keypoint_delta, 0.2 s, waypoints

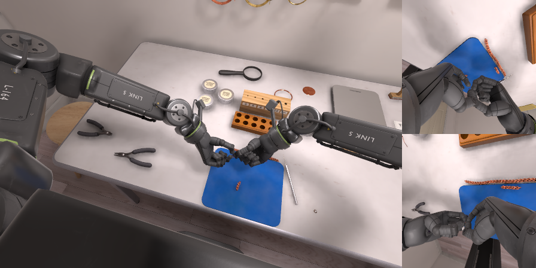R 90 494 243, -91 14 -38, 6 98 21, 0, tips 15 34 90, 16 44 91, 5 37 55, -8 34 49, -18 34 44. L 91 493 246, 95 9 -29, 16 -96 24, 2, tips 14 -29 91, 16 -50 92, 5 -36 62, -9 -35 54, -18 -32 49. Camera 1324, 0 84 54, 100 0 0

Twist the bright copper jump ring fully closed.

Rt501506497i501497498m500500500r500500500l500500500 L499500501500495500498504498t500501500i500500500m500500500r500501501l501500501
